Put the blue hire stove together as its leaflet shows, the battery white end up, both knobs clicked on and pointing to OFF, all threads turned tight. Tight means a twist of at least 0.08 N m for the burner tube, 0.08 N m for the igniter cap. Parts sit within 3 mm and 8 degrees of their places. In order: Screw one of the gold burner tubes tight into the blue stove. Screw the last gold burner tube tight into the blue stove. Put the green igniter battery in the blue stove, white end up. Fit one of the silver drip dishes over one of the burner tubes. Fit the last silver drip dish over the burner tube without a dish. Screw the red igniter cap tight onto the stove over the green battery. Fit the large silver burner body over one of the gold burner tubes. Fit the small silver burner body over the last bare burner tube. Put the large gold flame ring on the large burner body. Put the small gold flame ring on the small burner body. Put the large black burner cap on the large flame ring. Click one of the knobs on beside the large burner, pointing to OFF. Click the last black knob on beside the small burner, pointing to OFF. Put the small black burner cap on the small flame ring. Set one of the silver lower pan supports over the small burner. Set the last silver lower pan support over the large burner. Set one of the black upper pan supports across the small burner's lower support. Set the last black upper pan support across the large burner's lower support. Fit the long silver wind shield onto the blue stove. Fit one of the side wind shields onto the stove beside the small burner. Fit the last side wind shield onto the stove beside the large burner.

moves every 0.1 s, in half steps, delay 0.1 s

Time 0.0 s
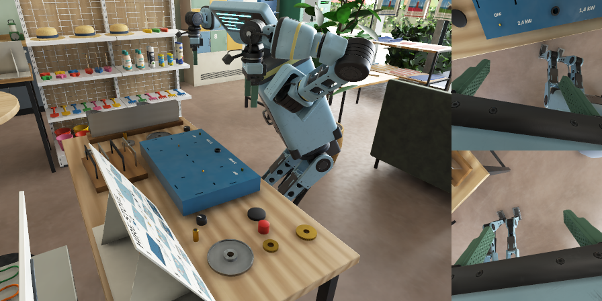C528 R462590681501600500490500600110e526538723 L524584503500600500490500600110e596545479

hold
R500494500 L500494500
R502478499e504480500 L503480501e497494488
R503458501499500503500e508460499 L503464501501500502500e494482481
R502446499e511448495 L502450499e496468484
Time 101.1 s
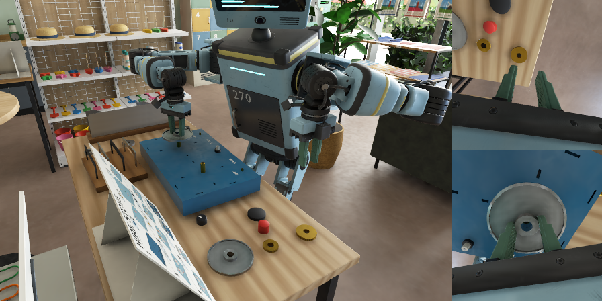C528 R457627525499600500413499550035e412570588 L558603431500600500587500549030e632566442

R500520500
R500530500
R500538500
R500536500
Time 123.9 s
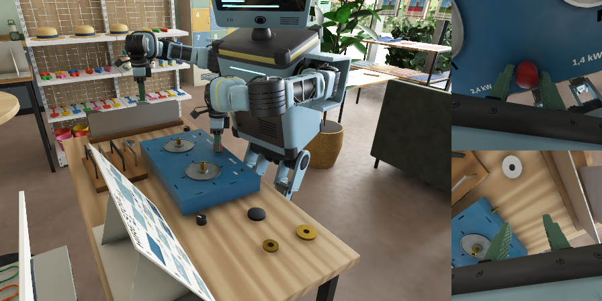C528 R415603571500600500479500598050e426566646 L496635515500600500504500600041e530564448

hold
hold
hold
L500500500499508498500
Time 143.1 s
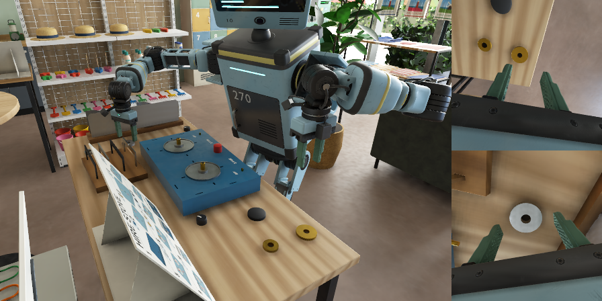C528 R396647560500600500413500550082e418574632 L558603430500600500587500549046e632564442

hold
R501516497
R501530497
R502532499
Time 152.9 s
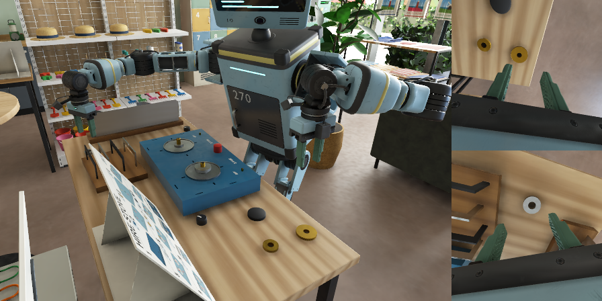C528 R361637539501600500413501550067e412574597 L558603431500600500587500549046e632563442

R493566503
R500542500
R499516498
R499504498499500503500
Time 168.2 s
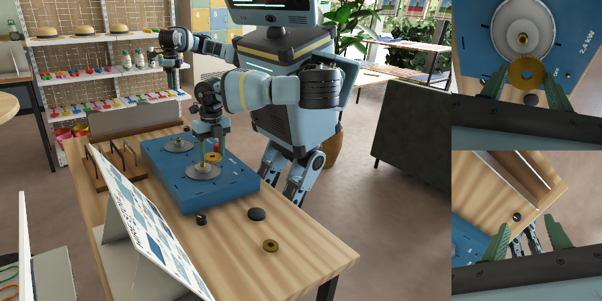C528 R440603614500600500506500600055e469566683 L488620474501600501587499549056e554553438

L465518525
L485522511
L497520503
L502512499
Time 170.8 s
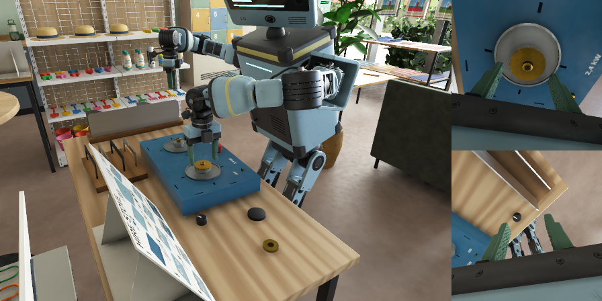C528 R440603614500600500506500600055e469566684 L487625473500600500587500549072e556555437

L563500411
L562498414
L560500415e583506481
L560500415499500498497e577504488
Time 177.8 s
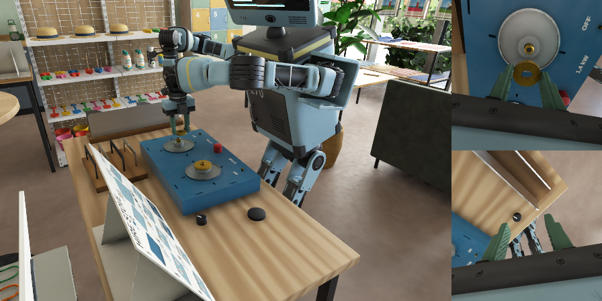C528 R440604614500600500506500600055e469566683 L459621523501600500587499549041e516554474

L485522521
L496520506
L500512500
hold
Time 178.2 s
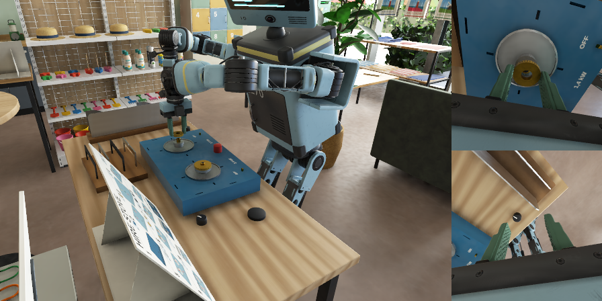C528 R440603614500600500506500600055e469566683 L457625526500600500587500549041e514557477

hold
hold
L501510497
L501518497502500499500
L501520497
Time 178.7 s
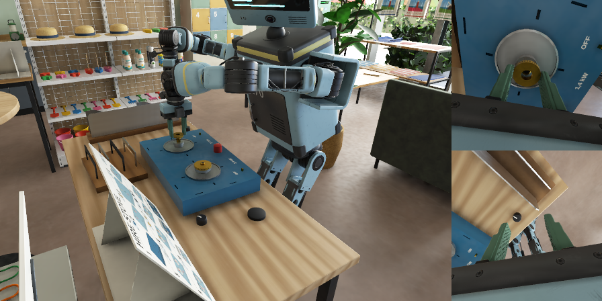C528 R440603614500600500506500600055e469566684 L457627526501600501587499549041e514558476

L499516498
L500520500
L501522502
hold
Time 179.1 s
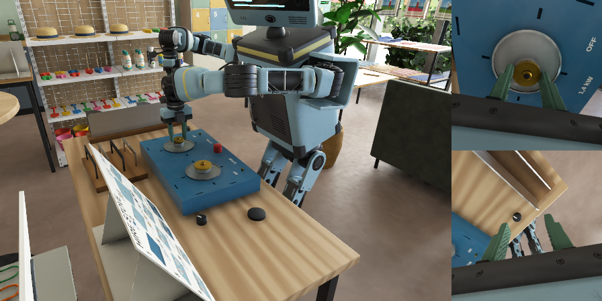C528 R440603614500600500506500600055e469566684 L457631525501600501587499549041e514561476

L500504500
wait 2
L500504500500502500515
hold
L500504500500500500500
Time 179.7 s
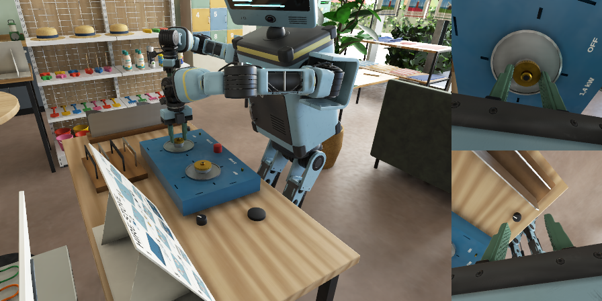C528 R440603614500600500506500600055e469566684 L457632525501600501588499548049e514561476

hold
L501486497e502484499
L506462493
L524458473500500500504
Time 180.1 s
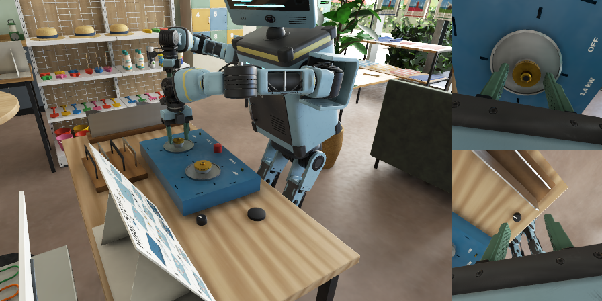C528 R440603614500600500506500600055e469566683 L457630525501600501587499549056e514558475

L547478442
L564494420e557484418
L571500415e566484419
L570500417499500498505e570488424
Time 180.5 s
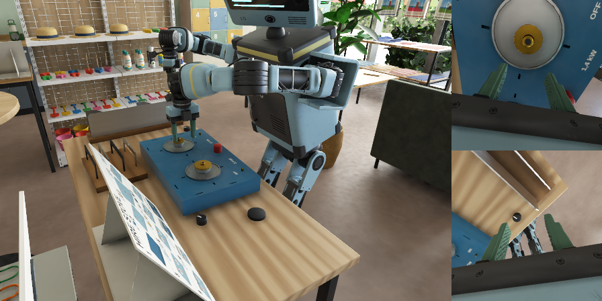C528 R440603614500600500506500600055e469566684 L468625512500600501587500549060e526554459

L568500418499500498500e574494428
L568502418499500498503e578498433
L568498418e584498437
L570502417499500498503e589502442
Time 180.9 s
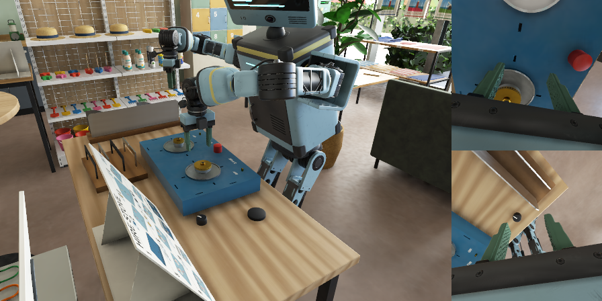C528 R440603614500600500506500600055e469566684 L483625493500600500587500549068e543553444

L570500417e592502449
L568498418500500500500e597502456
L566500419e595508463
L568500418499500498505e599512468
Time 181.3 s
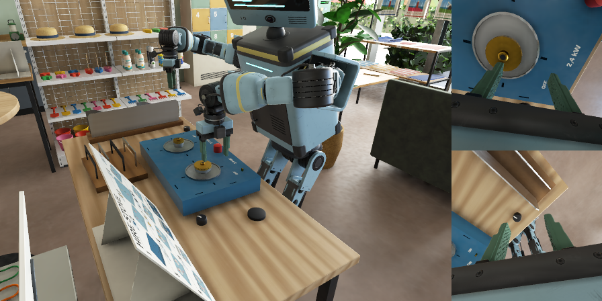C528 R440603614500600500506500600055e469566684 L498625475500600500587500549071e564555434

L568500418e599510477
L568500418500500500503
L566500419
L567512421
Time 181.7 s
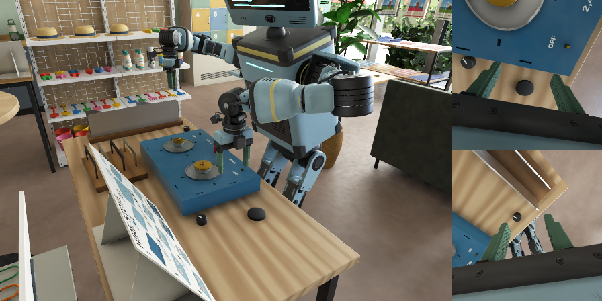C528 R440603614500600500506500600055e469566684 L513625457499600500587500548079e587558430

L564526424
L554550437499500498503
L537578454
L522584474e511520500
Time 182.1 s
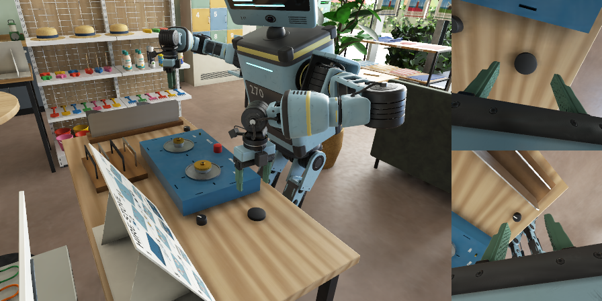C528 R440603614500600500506500600055e469566684 L525634441500600500587500549082e600565430

L509566490e493510499
L499540498
L500518500
hold
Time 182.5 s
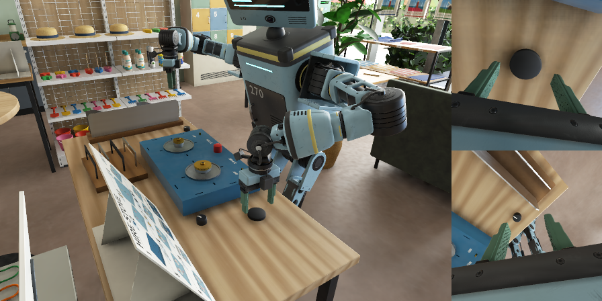C528 R440603614500600500506500600055e469566684 L527646439500600500587500549082e599567430

L501500502
hold
L498508501
L496520500
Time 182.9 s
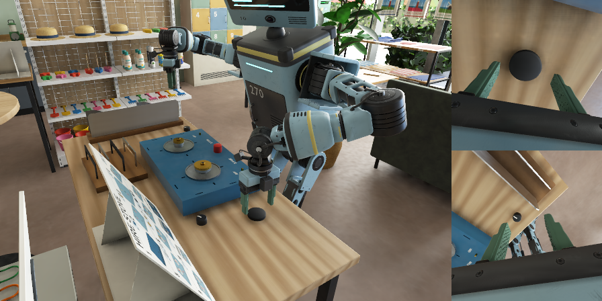C528 R440603614500600500506500600055e469566684 L527647439500600500587500549082e599567430

L496528500
L498528501
L500520500
L500508500
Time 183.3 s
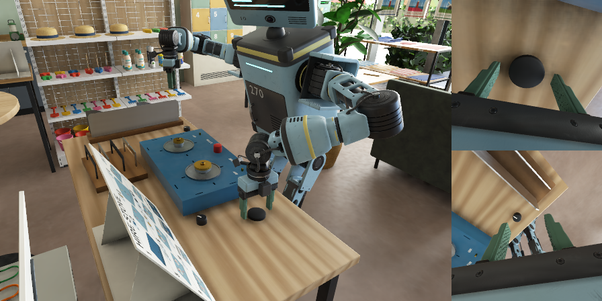C528 R440603614500600500506500600055e469566684 L526652439500600500587500549082e597569429

hold
L501500502500500500460
L500500500500500500460
L500500500500500500460
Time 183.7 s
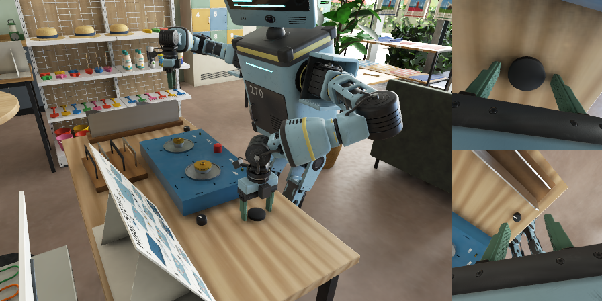C528 R440603614500600500506500600055e469566684 L526653439500600500587500549066e597569429

L500500500500500500460
L500500500500500500490
L500500500500500500490
L500500500500500500490
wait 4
L500474500
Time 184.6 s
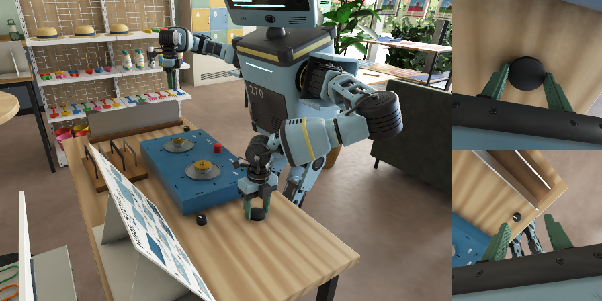C528 R440603614500600500506500600055e469566684 L526653439500600500587500549055e597569429

L500442500
L498414501
L495400504
L482398514e496466502
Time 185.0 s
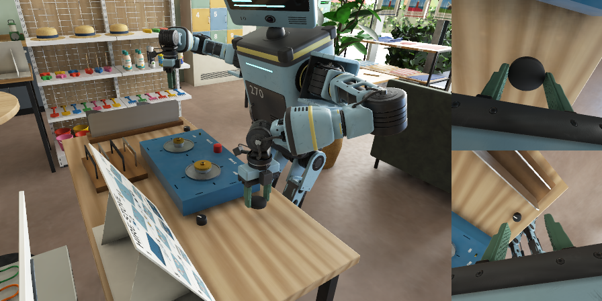C528 R440603614500600500506500600055e469566684 L526636440500600500587500549055e601565430

L466410527e471464499
L445434546e443462498
L430460561e418466499
L422480569e406470504
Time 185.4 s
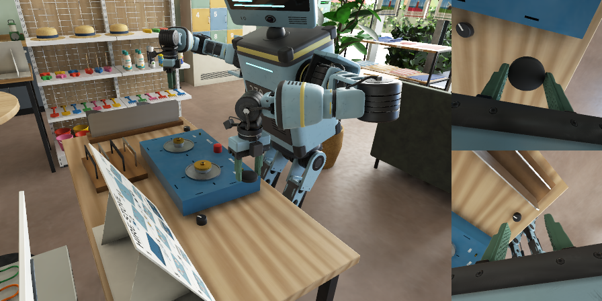C528 R440603614500600500506500600055e469566684 L515621449500600500588500548055e589557430

L421496571e399476511
L419500570
L420498569
L421500571
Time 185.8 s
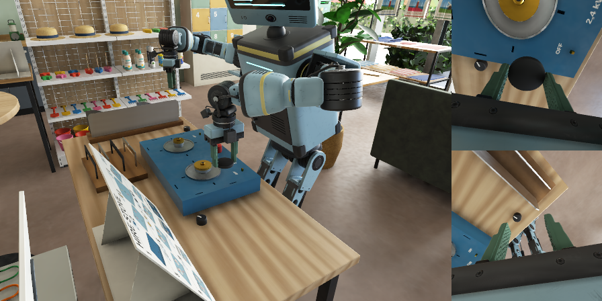C528 R440603614500600500506500600055e469566684 L498620465501600500587499548055e566553434

L424500568500500500500e406490534
L440510553e426496530
L459518536e451504522
L479518517
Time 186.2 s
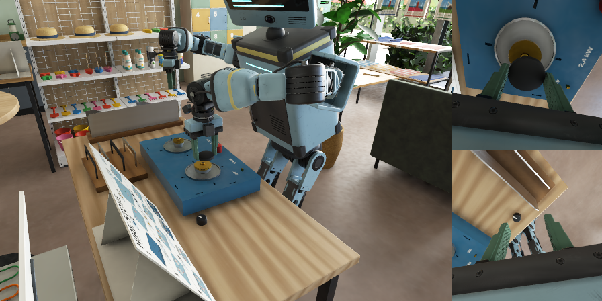C528 R440603614500600500506500600055e469566684 L484622477501600500587499549055e550553440

L495520504
L502514499
hold
hold
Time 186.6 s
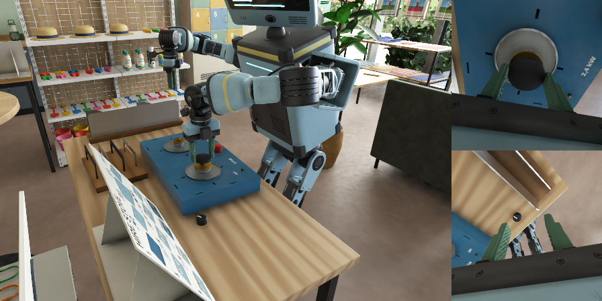C528 R440603614500600500506500600055e469566684 L484625478501600500587499549055e549554441

L499506498
L499512498
L499514498
L500512500
L500512500
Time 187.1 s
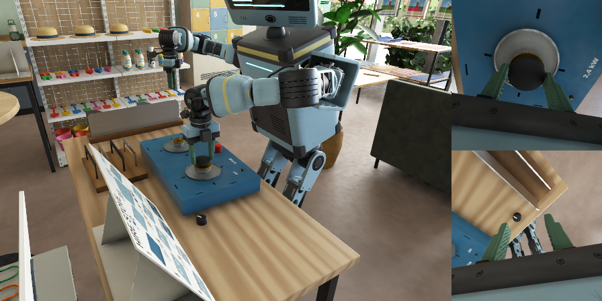C528 R440603614500600500506500600055e469566684 L484628477501600500587499549055e548556441

L500510500
L500506500
hold
hold
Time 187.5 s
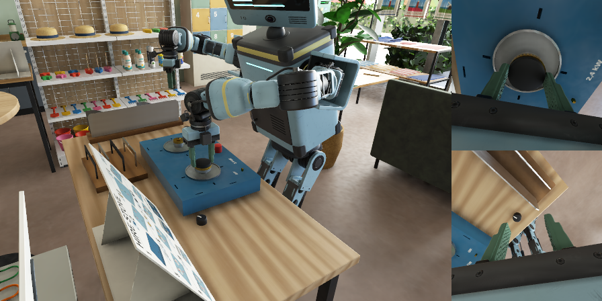C528 R440603614500600500506500600055e469566684 L483630477501600500587499549055e548557441

L501502502502500499515
hold
hold
L500502500500500500500
hold
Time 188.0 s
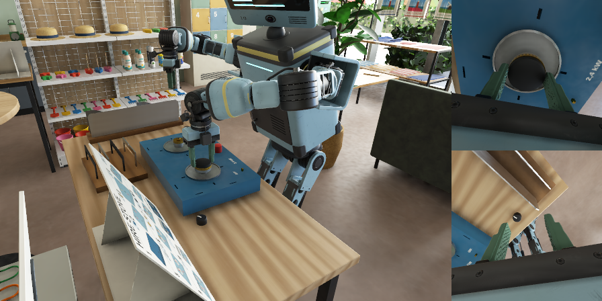C528 R440603614500600500506500600055e469566684 L484630477501600501587499549069e548557441

hold
L501486497
L501464493
L500460470500500500497
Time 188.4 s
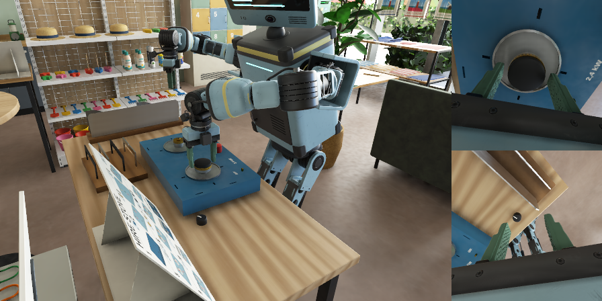C528 R440603614500600500506500600055e469566684 L484628477501600501587499549070e549555440

L500476433500502500500e530488488
L503492408500504500495
L504498399500504500500
L505502401500504500497
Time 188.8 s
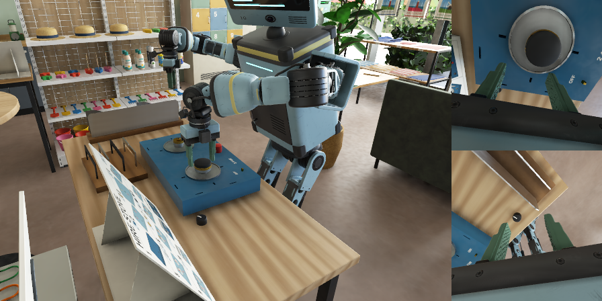C528 R440603614500600500506500600055e469566684 L484623462500600501588499547064e556555437

L505502401498504501500
L504516405497504499500
L503536412498504501500e508516494
L502558432498504501497
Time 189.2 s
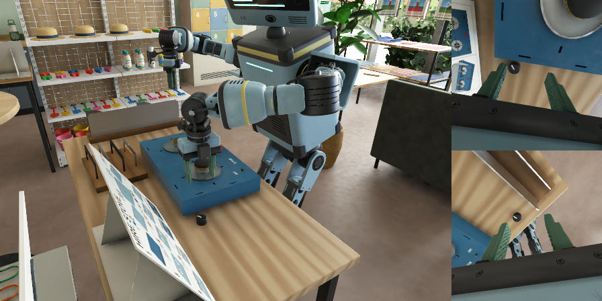C528 R440603614500600500506500600055e469566684 L485626440500600501590499544061e560559435

L503578454
L501578476
L500562494
L498538501
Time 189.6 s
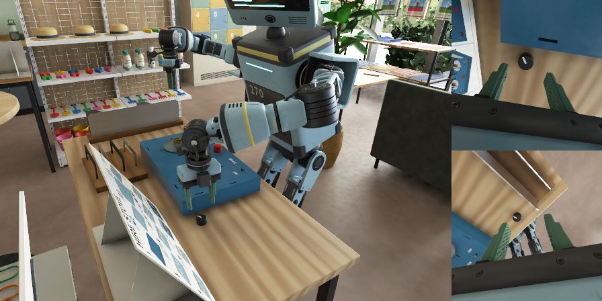C528 R440603614500600500506500600055e469566684 L485641431500600500590500543058e558567435

hold
L500502500
hold
hold
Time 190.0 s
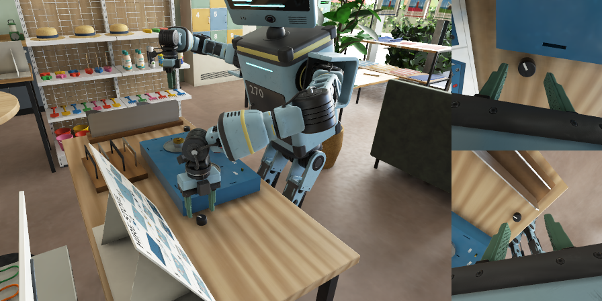C528 R440603614500600500506500600055e469566684 L485645431500600500590500543058e558568435

L502514499
L504528498
L504532498e492510501
L499528498
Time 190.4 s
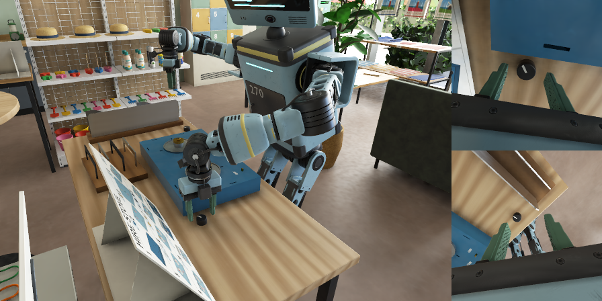C528 R440603614500600500506500600055e469566684 L485650431500600500590500543058e558570435

L500516500
hold
L500498500
L500498500500500500460
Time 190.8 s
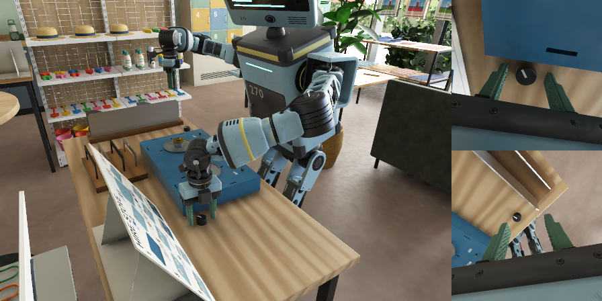C528 R440603614500600500506500600055e469566684 L485652431500600500590500543058e557570435

L500500500500500500460
L500500500500500500460
L500500500500500500460
hold
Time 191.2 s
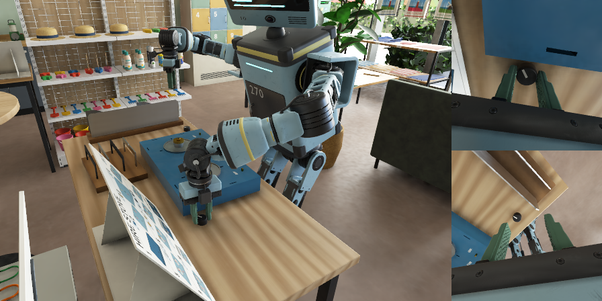C528 R440603614500600500506500600055e469566684 L485652431500600500590500543031e557570435

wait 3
L500476500
L500446500
L502420504500498500500
L507412512502492499500e518456497
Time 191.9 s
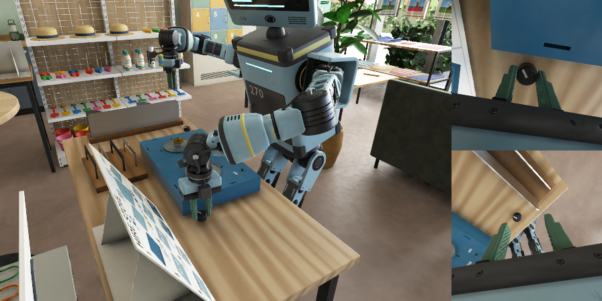C528 R440603614500600500506500600055e469566684 L485644431500600500590500543031e559566434

L518418529502482499500e526454496
L529434544500474500500
L535456555500468500500
L536476556502466499500
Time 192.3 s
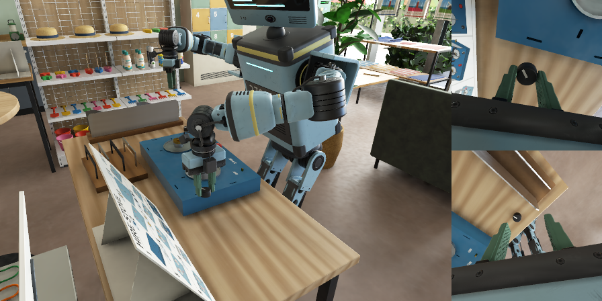C528 R440603614500600500506500600055e469566684 L490627438499600500583501557031e566558433

L539492558502464499500
L536498556500464500500e524488496
L536500556500464500500
L538500560502464499500
